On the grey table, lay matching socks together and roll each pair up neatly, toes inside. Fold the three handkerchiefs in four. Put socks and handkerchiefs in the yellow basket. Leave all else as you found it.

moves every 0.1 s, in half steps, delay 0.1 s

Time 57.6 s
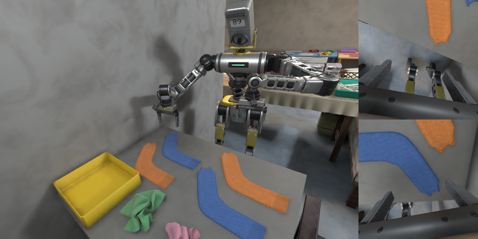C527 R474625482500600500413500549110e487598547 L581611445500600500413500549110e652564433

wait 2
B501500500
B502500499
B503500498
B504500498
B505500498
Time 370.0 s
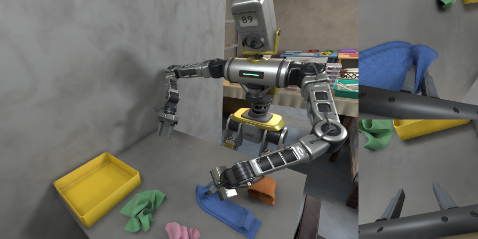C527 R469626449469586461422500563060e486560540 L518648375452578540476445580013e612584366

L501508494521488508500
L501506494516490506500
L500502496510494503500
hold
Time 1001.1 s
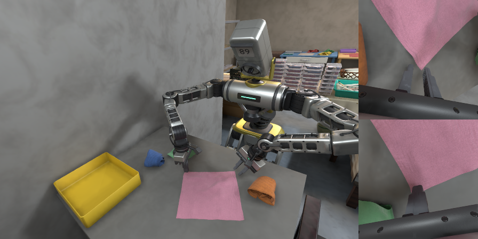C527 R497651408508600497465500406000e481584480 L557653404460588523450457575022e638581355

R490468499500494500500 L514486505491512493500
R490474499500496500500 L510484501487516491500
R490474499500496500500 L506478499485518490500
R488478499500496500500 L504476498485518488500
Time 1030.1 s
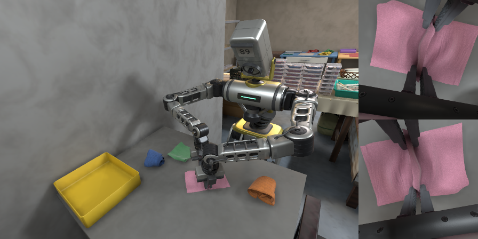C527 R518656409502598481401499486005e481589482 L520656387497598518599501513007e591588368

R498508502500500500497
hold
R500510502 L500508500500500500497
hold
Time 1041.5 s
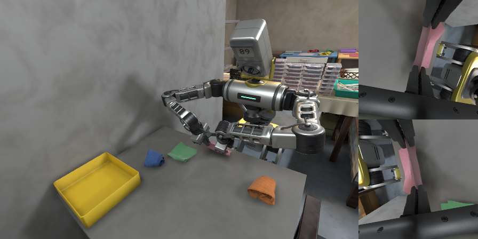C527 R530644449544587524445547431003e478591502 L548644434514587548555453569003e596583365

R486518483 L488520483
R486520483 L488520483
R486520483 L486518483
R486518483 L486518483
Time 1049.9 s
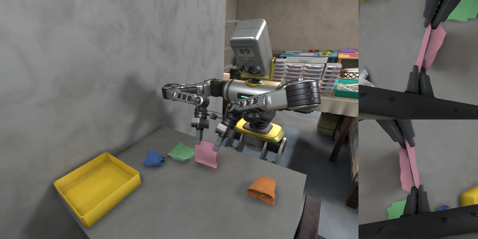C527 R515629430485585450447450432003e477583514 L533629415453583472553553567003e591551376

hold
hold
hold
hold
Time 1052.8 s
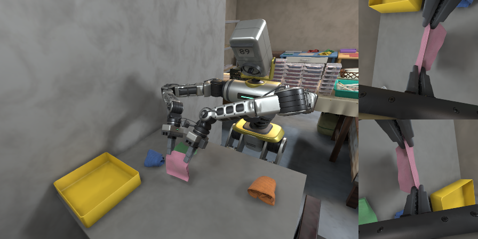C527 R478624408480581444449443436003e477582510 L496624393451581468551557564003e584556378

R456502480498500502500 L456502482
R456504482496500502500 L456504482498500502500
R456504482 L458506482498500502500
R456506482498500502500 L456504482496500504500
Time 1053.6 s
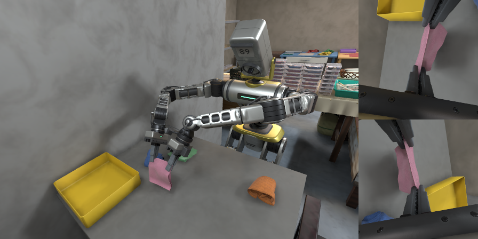C527 R459627399478578442451440437003e477585504 L477627385449579465550560562003e574567386

R467508491498502502500 L467506489498500502500
R480504494e500496496 L479504492
R490502497
L498500498
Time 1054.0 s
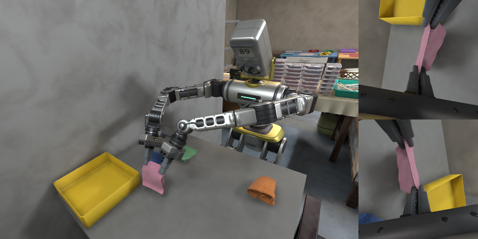C527 R453628397477577441451438439003e477585501 L471628383448578465550561562003e570572391

R500500500
hold
hold
hold
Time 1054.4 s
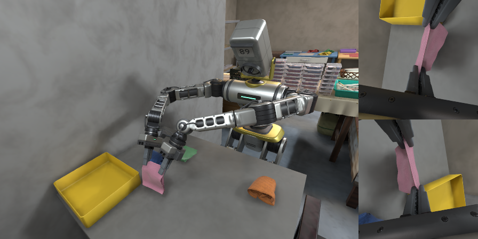C527 R453628397477577441451439438003e477585501 L471628383448578465549561562003e570572391

hold
hold
hold
hold
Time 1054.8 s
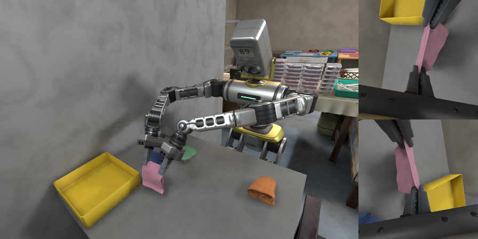C527 R453628397477577441451439438003e477585501 L471628383448578465549561562003e570572391

hold
hold
hold
hold
hold
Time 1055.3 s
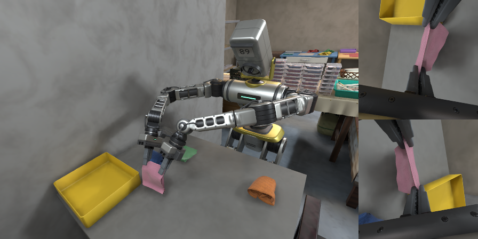C527 R453628397477577441451439439003e477585501 L471628383448578465549561562003e570572391

hold
R502502502 L502502502
R503506506 L503504506e500492502
R507510511 L507510511
R511514515 L511514515
R514516517500498500500 L515516516500500502500
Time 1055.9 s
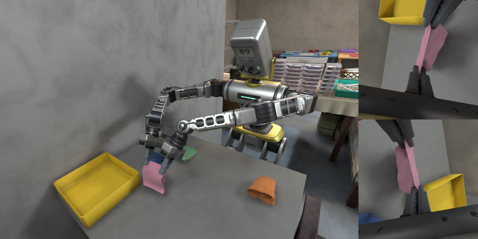C527 R453629398477577441451438439003e477585502 L471629384448578465549561562003e570571391

R514514517 L515512516
R514510517 L514512517
R514510519 L516510520
R514510519 L516510520
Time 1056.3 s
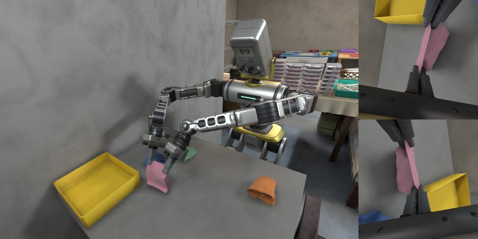C527 R456632402478577441451438438003e477587506 L474632387447577465549562562003e571570389

R516510520 L516508518
R516510520 L516510518
R514510519 L514510517
R512512517 L514512517500500498500
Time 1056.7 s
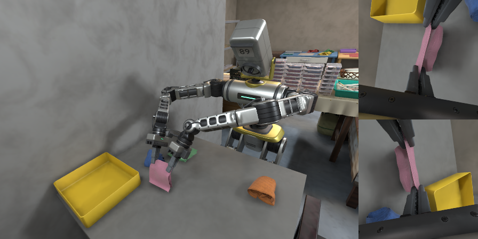C527 R460634406477577441451438438003e477587511 L478634392447577465549562562003e572569388

R512514517502500498500 L514514517502500498500e500494502
R512516517 L514516517502498498500
R512516517502500498500 L512516517502500498500
R513518515502500498500 L513518515502500496500
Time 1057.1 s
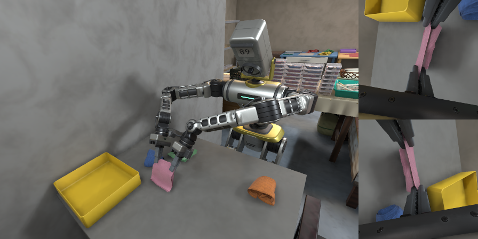C527 R463637410478578441451439438003e478588514 L481637395448578465549561563003e572569388

R513518515504500498500 L513518513
R513518515504500498500 L513518515502500498500
R511518515504500496500 L513518515504500496500
R511518515 L513520513504500496500
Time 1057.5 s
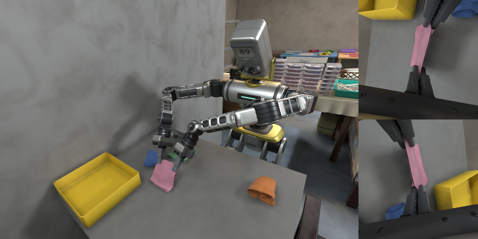C527 R465641413479580443450442436003e478589516 L483641399449579467550559563003e572570388

R511518515502500498500 L511520513504500496500
R511518515504500498500 L511518515
R511520515504500496500 L513518515502500496500
R513520515504500496500 L513520513504500496500
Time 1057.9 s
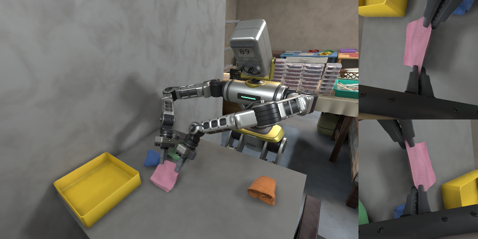C527 R468645416481581445449444435003e479590518 L486645402451581469551556565003e572571388

R511520513504500496500 L511520513504500496500
R511520513504500496500 L511518513504500496500
R511518515504500496500 L513518515504500496500
R513516515e501496506 L513518515
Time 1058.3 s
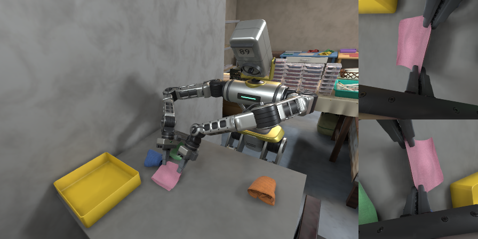C527 R470649419483584448447448433003e479591519 L488649405453584472553552567003e571573388

R513514515502500498500 L513516513502500498500
R509510511 L509510511
R505508509 L507506509
hold
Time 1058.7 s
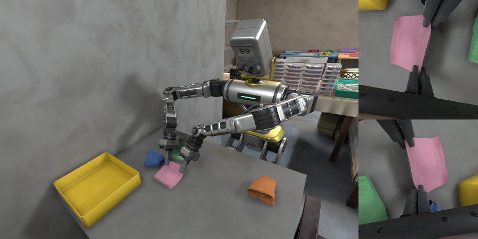C527 R473652422485585449446450432003e479590521 L491652408454585473554550568003e571575388

hold
hold
R505496507502502500519 L504498504500500500519
R511492513 L511492513
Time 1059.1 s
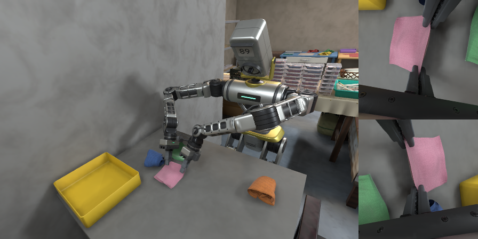C527 R473652423485585449446450432003e479591521 L491652408454585473554550568003e571575388

R518478522 L518476522e502474502
R522464526 L522464526502500498500e504464502
R516456520507500495500 L520456520509496493500
R507454509515500487500 L514454505515494487500
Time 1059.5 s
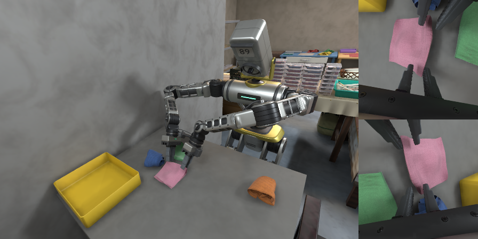C527 R476648427484585450446450432022e480589526 L495648412455585474554550568022e572570388

R504456502520500484500 L515456495520494484500
R502458502520500484500 L517458490519494486500
R504468502517500488500 L519468486517488492500
R504476500513500491500 L520480482515482495500
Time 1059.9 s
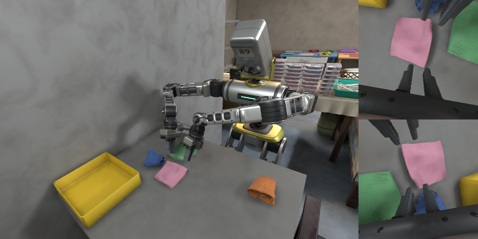C527 R477639429493592461441465427022e479585522 L498638412464592483555535576022e576566384

R504482500509500493500 L524486476512480499500
R506486501507500495500 L529486469510478501500
R508486499507500495500 L532488463510476501500e535486469
R508488497506500497500 L534490457510476501500
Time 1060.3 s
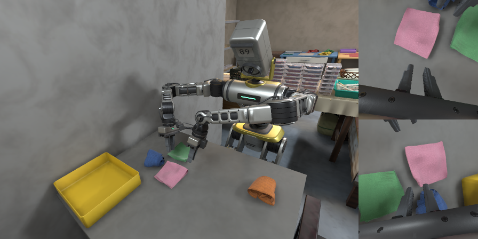C527 R479634429498595468440474425022e478583519 L503635407468594487543527586022e581565378

R508490497506500497500 L539490452510478501500
R508490497506500497500 L541492450510478501500
R511490495507500495500 L541492448510476501500
R511492495507500495500 L540494446510476503500
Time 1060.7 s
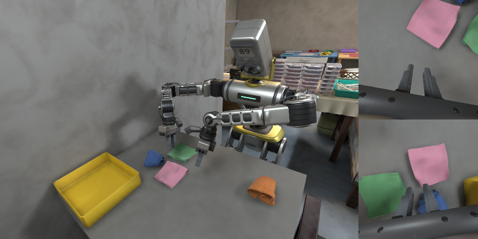C527 R480632428501596473439479423022e478582515 L511632397469594489528520594022e591563371

R511494495507500495500 L540494446508476503500e553494471
R511494495506500497500 L539496448508476501500e551494475
R510494497506500497500 L537496449510478501500e551498477
R513496495507500495500 L535500449510478501500
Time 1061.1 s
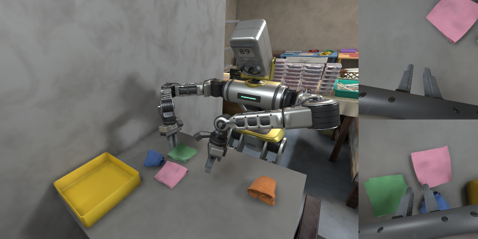C527 R482630427504597477439485423022e477581512 L519631387469594489512515598022e602563364

R511498495506500497500 L531500451508476503500
R508496497504500496500 L529500453506474503500
R511498495504500496500 L529500455502474504500
R511498495 L527502454501474506500
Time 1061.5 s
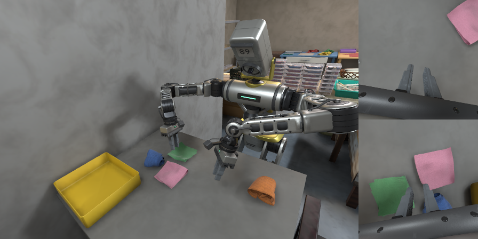C527 R485629427507598482438490422022e477581508 L527631375469594490492508599022e612564360

R513498495504500498500e501488490 L525504454501474506500
R513498495e499490488 L525506454502474504500e533498493
R513498495502500498500 L523504454502474504500
R513498495502500496500 L521504454501474506500
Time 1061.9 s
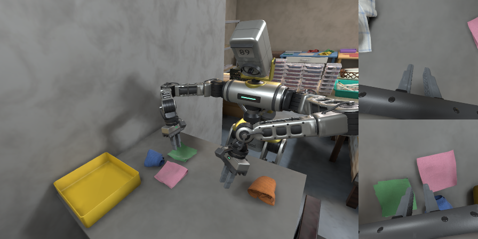C527 R488629425509598484438493422022e477579506 L533632365468593485472506596022e619564358

R513498495504500496500 L523508452501474506500
R513498493 L521508452500474504500
R513498493502500498500 L519508454500474504500
R513500493502500496500 L519510454501474506500
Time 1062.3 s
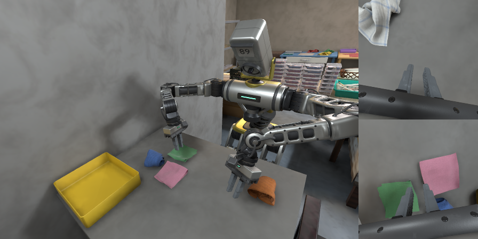C527 R490628424511599487438496422022e477579503 L537633355467592479454504589022e625566357

R513500493504500496500 L519510452501474506500
R513500493 L517510453501476506500e510502499
R509500495502500498500 L511508467502482504500e508502499
R506500497 L506506478500488502500e506504499
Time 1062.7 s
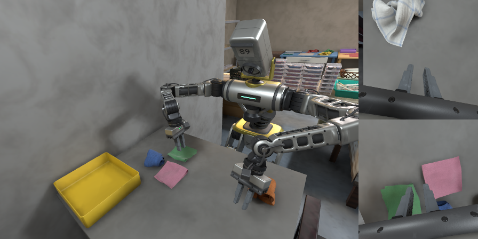C527 R493628423513599489438499422022e477579500 L541635345468591474438501578022e629567356

L503504490e500502500
L500502498500498500500
hold
hold
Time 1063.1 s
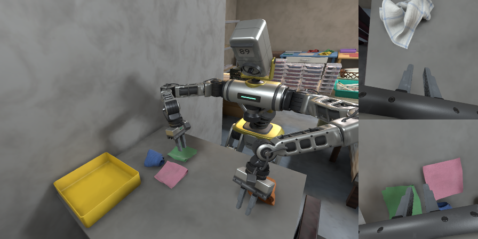C527 R494628422513599490438500422022e477579499 L542636342469591472433500575022e629568356

L499500494502498498495
L497504486504492498500
L496510476507486495495
L495516465509480493500
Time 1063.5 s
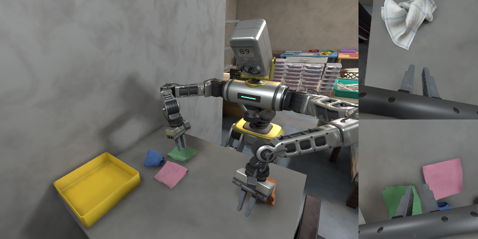C527 R494628422513599489438500422022e477579499 L542637340471592473430499572012e628568356

L494518461511476491496
L496522463511476491500
L495524465511476491497
L493524465511476493500
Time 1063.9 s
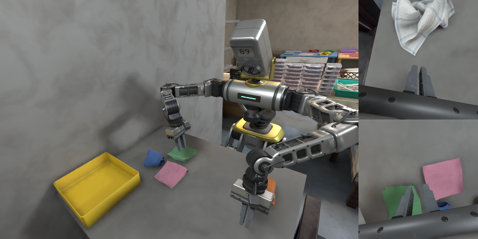C527 R494628422513599489438500422022e477579500 L541641332481595476419499559000e621571357

L493526467511476493500
L493528469511478491500
L495530471509482493500
L495532473507486495500
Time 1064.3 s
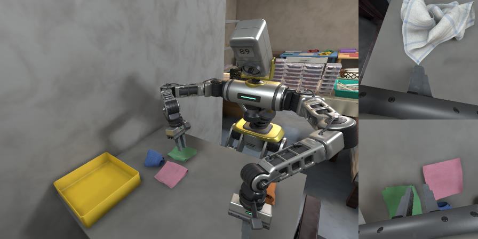C527 R494628422513599489438500422022e477579500 L539646325491598482410500544000e612575358

L494536475
L492538479
L496530483
L497518490
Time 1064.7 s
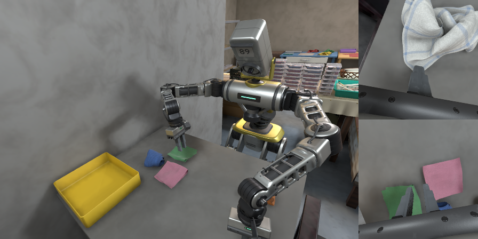C527 R494628422513599489438500422022e477579500 L538653321493599484408500540000e605582360

L498508496
hold
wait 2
L500502498
L500504498
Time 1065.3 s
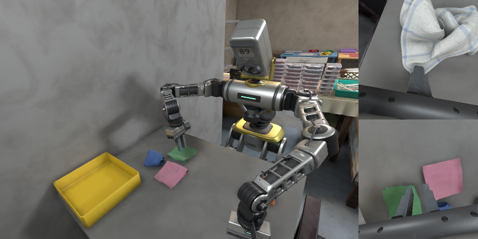C527 R494628422513599489438500422022e477579500 L538656320493598484408500540000e603584361

L500506500
L500506500
R500500500
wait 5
L500504500
hold
hold
L500504504
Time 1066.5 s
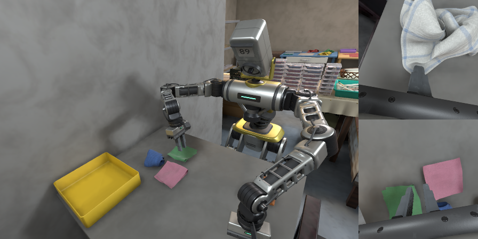C527 R494628422513599489438500422022e477579500 L538656319493598484408500540000e603584361

L497506510500502500500
L492506521500506500500
L487506535500510500500
L486508545500514500500
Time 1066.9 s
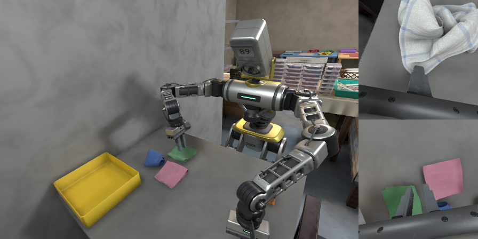C527 R494628422513599489438500422022e477579500 L537656321493598484409500541000e604584361

L485508547502514500500
L487510547502514500500
L489510547502514498500
L491510549502514498500
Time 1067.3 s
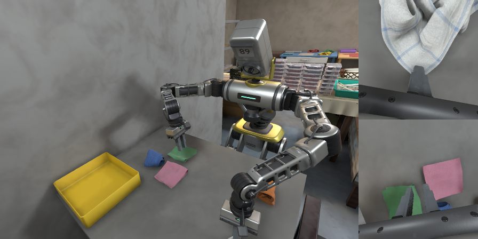C527 R494628422513599489438500422022e477579500 L534656329491598485413500549000e605583360

L491512549500514500500
L493512548500514500500
L497512548502514498500
L497514550502514498500
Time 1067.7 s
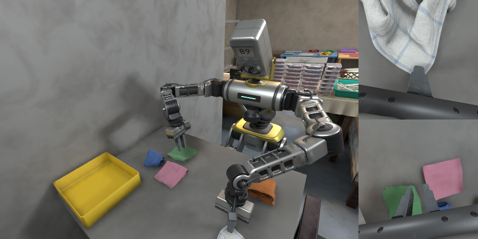C527 R494628422513599489438500422022e477579500 L532656340489598485419500559000e606582360

L497514552502514498500
L499514552502516498500
L501512552502516498500
L503512553502516500500
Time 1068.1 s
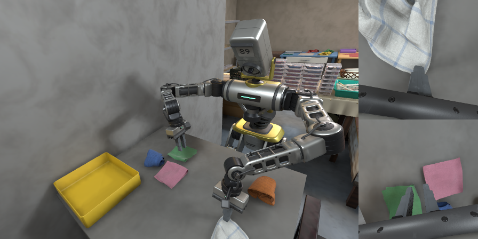C527 R494628422513599489438500422022e477579500 L531656349488598486425500566000e606581360

L505512553502516500500
L507512551502514498500
L509512551502514498500
L511512549502516498500
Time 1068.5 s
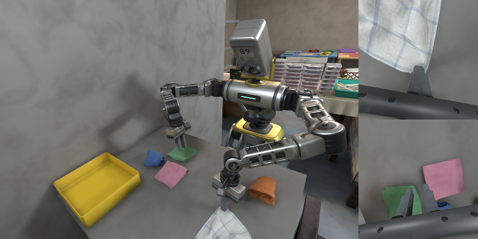C527 R494628422513599489438500422022e477579500 L531656359486598488433500574000e607580360

L516512546500516498500
L518512544500514498500
L520512546502512498500
L522512544502512498500
